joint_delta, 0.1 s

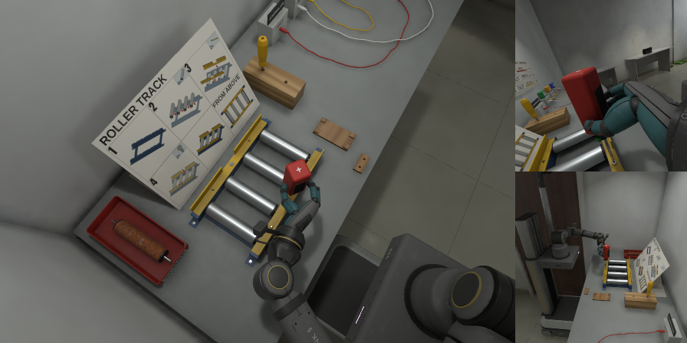R joints -92 100 -85 116 28 58 149, 443 -39 191, 66 -62 -42, -63 -76 13, 36, tips 16 17 104, 19 66 107, -1 65 109. Torso joints 557. Base. Camera 404 176 813, 19 -30 -94, -84 -54 0

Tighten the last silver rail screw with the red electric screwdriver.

R503500504497506499502485t499524493i499484497m501489498 B500500500
